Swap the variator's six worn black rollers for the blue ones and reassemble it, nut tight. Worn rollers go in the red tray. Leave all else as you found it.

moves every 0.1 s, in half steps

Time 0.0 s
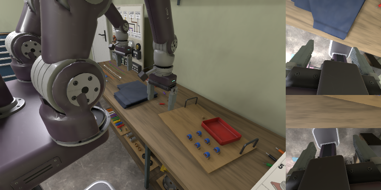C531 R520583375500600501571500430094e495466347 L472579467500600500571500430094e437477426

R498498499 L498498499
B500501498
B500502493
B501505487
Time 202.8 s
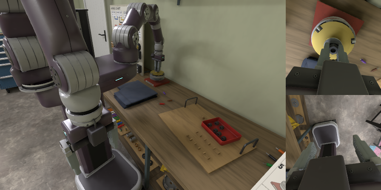C531 R473582312501600500429500429094e445466336 L531611543500600500571500429021e510505497

L498498496498608499500
L498498496498608499500
L498498496500606500500
L498498496500606500500
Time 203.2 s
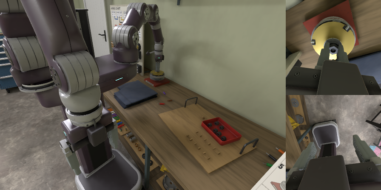C531 R473582312501600500429500429094e445466336 L531611543500600500493500400021e510505497

L498498496500606500500
L498498496500606500500
L498498496500606500500
L498498496500606500500
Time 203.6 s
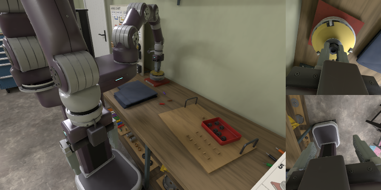C531 R473582312501600500429500429094e445466336 L531611543500600500433500426021e510505497

L498498496500606500500
L498498496500606500500
L498498496498608499500
L498498496498584499500
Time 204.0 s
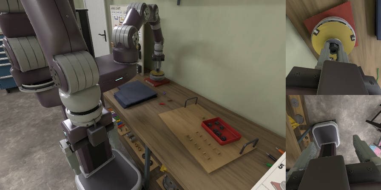C531 R473582312501600500429500429094e445466336 L531611543500600500400500493021e510505497

L498498496500544500500
hold
hold
L498498496500500500512
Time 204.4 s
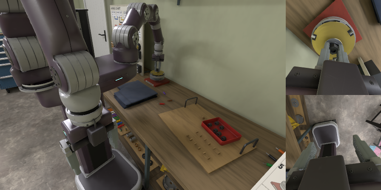C531 R473582312501600500429500429094e445466336 L531611543500600500402500521021e510505497

hold
hold
hold
L500498500500494500500
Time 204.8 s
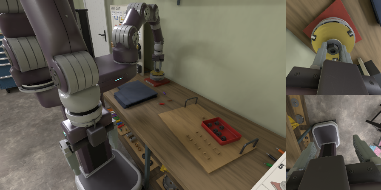C531 R473582312501600500429500430094e445466336 L531611543500600500402500521033e510505497

L500498500500458500500
L500498500500420500500
L498498499500400500500
L498498499500396500500
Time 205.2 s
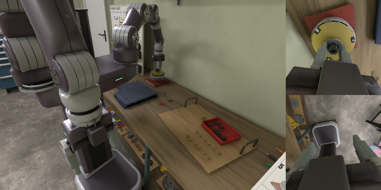C531 R473582312501600500429500429094e445466336 L531611543500600500403500474033e510505497

L498498499500394500500
L498498499500394500500
L500498497500396500500
L500498497500396500500
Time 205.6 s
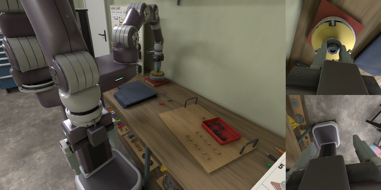C531 R473582312501600500429500429094e445466336 L531611543500600500448500414033e510505497

L498498499500396500500
L498498499500396500500
L498498499500396500500
L498498499499394502500
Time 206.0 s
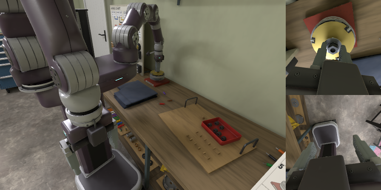C531 R473582312501600500429500429094e445466336 L531611543500600501522500402033e510505497

L498498499500394500500
L500498497500396500500
L500498497500396500500
L500496500500396500500
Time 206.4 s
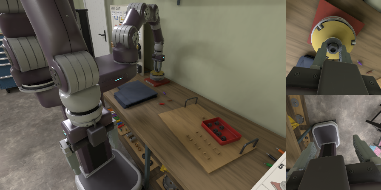C531 R473582312501600500429500429094e445466336 L531611543500600500577500437033e510505497

L498498499500394500500
L498498499500396500500
L500498497500396500500
L500498497500396500500
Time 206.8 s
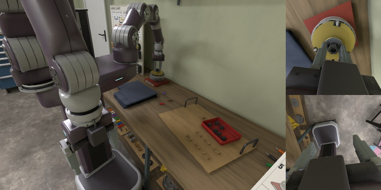C531 R473582312501600500429500429094e445466336 L531611543500600500600500507033e510505497

L498498499500394500500
L498498499500402500500
L498498499501438498500
L498498499501476498500
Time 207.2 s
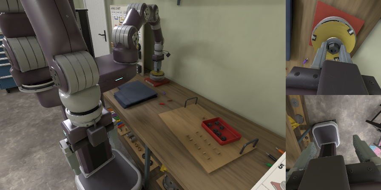C531 R473582312501600500429500429094e445466336 L531611543500600500571500571033e510505497

L498498499500496500500
hold
hold
L500498497500502500467
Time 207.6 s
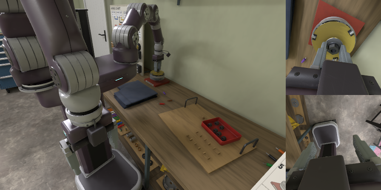C531 R473582312501600500429500429094e445466336 L531611543500600500567500574033e510505497

hold
L498496496500500500500
hold
L498496496500506500500
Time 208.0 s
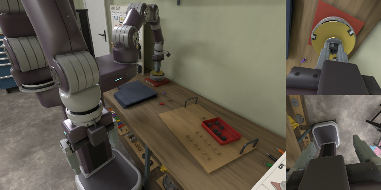C531 R473582312501600500429500429094e445466336 L531611543500600500568500574021e510505497

L498498496500542500500
L498498496500582500500
L498498496500602500500
L500498497500606500500
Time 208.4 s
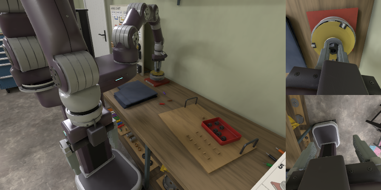C531 R473582312501600500429500429094e445466336 L531611543500600500597500526021e510505497

L500498497500606500500
L500498497500606500500
L500498497500604500500
L500498497498604499500
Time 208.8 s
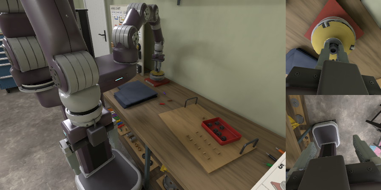C531 R473582312501600500429500429094e445466336 L531611543500600500588500452021e510505497

L500498497498606499500
L500498497500606500500
L500498497500604500500
L500498497498604499500
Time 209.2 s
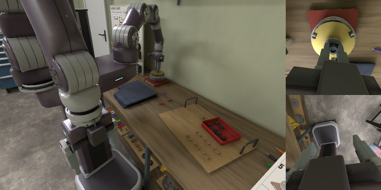C531 R473582312501600500429500429094e445466336 L531611543500600500530500405021e510505497

L500498497498604499500
L500498497498606499500
L500498497498604499500
L500498497498604499500
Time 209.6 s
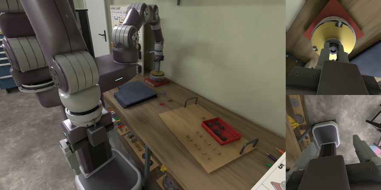C531 R473582312501600500429500429094e445466336 L531611543500600500456500410021e510505497

L500498497498604499500
L498498496498606499500
L498498496500606500500
L498498496500604500500
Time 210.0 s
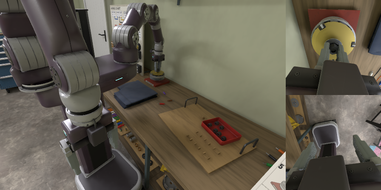C531 R473582312501600500429500429094e445466336 L531611543500600500406500466021e510505497

L498498496498604499500
L498498496498598499500
L498498496500564500500
hold
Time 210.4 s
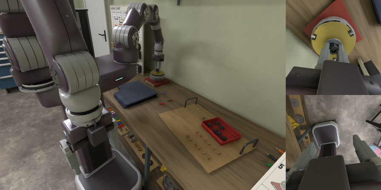C531 R473582312501600500429500429094e445466336 L531611543500600500402500521021e510505497

hold
hold
L498496496500500500512
hold
hold
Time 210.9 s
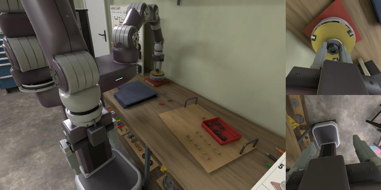C531 R473582312501600500429500429094e445466336 L531611543500600500402500522033e510505497

hold
L500500500500476500500
L500500500500436500500
L498498499500406500500
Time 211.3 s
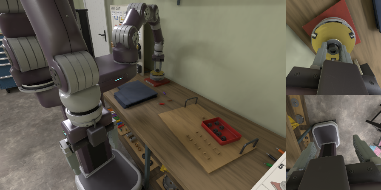C531 R473582312501600500429500429094e445466336 L531611543500600500400500501033e510505497

L498496499500396500500
L498496499500396500500
L498498499500396500500
L498498499500396500500
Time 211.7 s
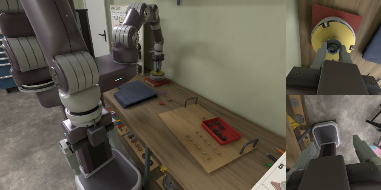C531 R473582312501600500429500429094e445466336 L531611543500600500426500433033e510505497

L500498497500394500500
L500498497500394500500
L498498499500396500500
L498498499500396500500
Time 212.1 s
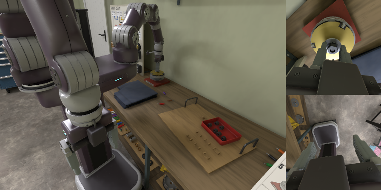C531 R473582312501600500429500429094e445466336 L531611543500600500493500400033e510505497

L500498500500394500500
L500498500500394500500
L498498499500396500500
L500498497500396500500
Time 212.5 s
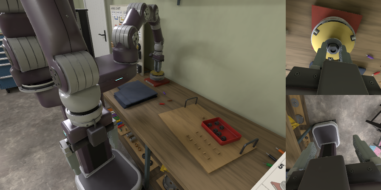C531 R473582312501600500429500429094e445466336 L531611543500600501564500423033e510505497

L500498497500396500500
L498498499500396500500
L498498499498396499500
L498498499498396499500
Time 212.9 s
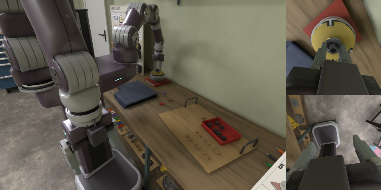C531 R473582312501600500429500429094e445466336 L531611543500600500598500479033e510505497

L498498499500394500500
L498498499500394500500
L500498497500396500500
L500498497500418500500
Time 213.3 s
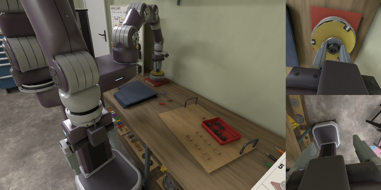C531 R473582312501600500429500429094e445466336 L531611543500600500580500561033e510505497

L500498497500458500500
hold
hold
L498498499500502500467
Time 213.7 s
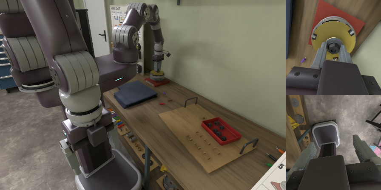C531 R473582312501600500429500429094e445466336 L531611543500600500567500574033e510505497

hold
hold
hold
L497498498500508500500
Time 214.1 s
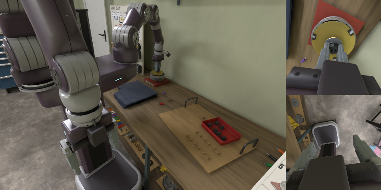C531 R473582312501600500429500429094e445466336 L531611543500600500568500574021e510505497

L497498498500542500500
L497498498500580500500
L497498498500602500500
L498498499500606500500
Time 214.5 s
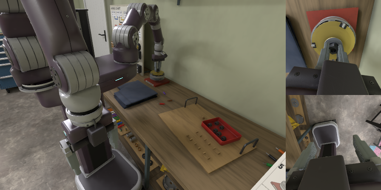C531 R473582312501600500429500429094e445466336 L531611543500600500597500526021e510505497

L498498499500606500500
L498498499500606500500
L498498499501606498500
L498498499501604498500
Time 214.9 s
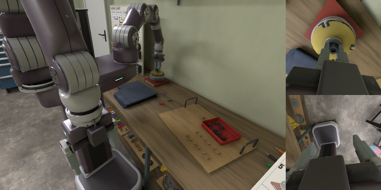C531 R473582312501600500429500429094e445466336 L531611543500600500587500451021e510505497

L498498499500604500500
L500498497500604500500
L500498497500604500500
L500498497500606500500
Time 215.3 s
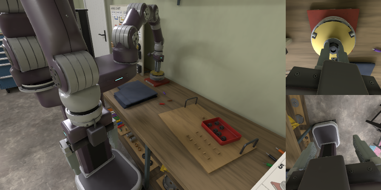C531 R473582312501600500429500429094e445466336 L531611543500600500539500408021e510505497

L500498497498606499500
L500498497498604499500
L500498497498604499500
L500498497498604499500
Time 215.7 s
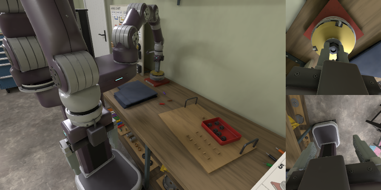C531 R473582312501600500429500429094e445466336 L531611543500600500456500410021e510505497

L500498497498606499500
L500498497498606499500
L500498497498604499500
L498498496498604499500
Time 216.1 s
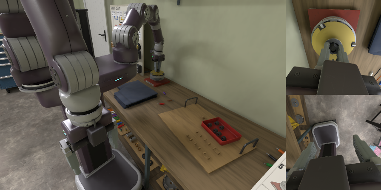C531 R473582312501600500429500429094e445466336 L531611543500600500406500466021e510506497

L498498496498604499500
L498498496498598499500
L498498496498564499500
hold
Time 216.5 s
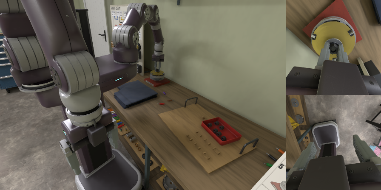C531 R473582312501600500429500429094e445466336 L531611543500600500402500520021e510505497

hold
hold
L498498496500500500512
hold
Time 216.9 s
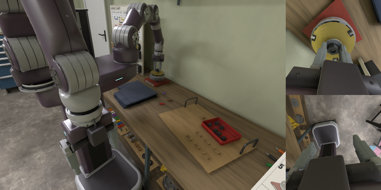C531 R473582312501600500429500429094e445466336 L531612543500600500402500522033e510505497

hold
hold
L500498500498476499500
L498498499500436500500
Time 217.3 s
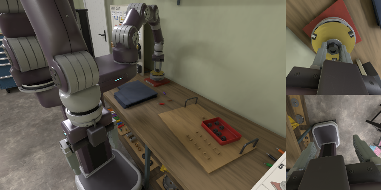C531 R473582312501600500429500429094e445466336 L531611543500600500401500516033e510506497

L498498499500406500500
L500498497500396500500
L500496497500396500500
L500498497500396500500
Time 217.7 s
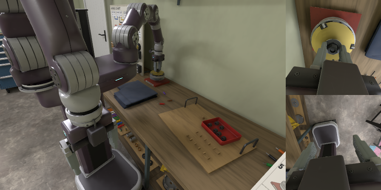C531 R473582312501600500429500429094e445466336 L531611543500600500420500440033e510505497

L498498499500394500500
L498498499500394500500
L498498499500396500500
L498498499499396502500
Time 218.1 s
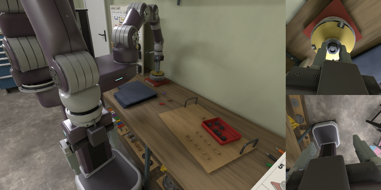C531 R473582312501600500429500429094e445466336 L531612543500600500484500401033e510505497

L498498499499396502500
L500498500500396500500
L500498497500396500500
L500498497500394500500
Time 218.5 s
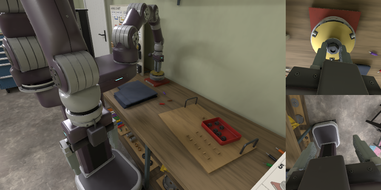C531 R473582312501600500429500429094e445466336 L531611543500600500548500412033e510505497

L498498499500394500500
L498498499500396500500
L498498499500396500500
L500498497500394500500
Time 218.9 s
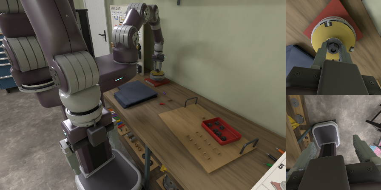C531 R473582312501600500429500429094e445466336 L531611543500600500595500470033e510505497

L500498497500396500500
L498498499500396500500
L498498499500396500500
L498498499500394500500
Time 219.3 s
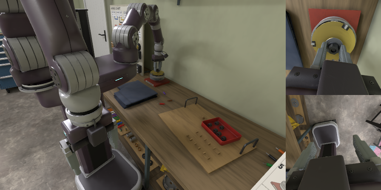C531 R473582312501600500429500429094e445466336 L531612543500600500585500552033e510506497

L498496499500418500500
L498496499500458500500
hold
hold
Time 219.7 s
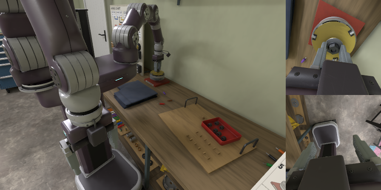C531 R473582312501600500429500429094e445466336 L531611543500600500567500574033e510505497

hold
L501498498500502500467
hold
L498498496500500500500
hold
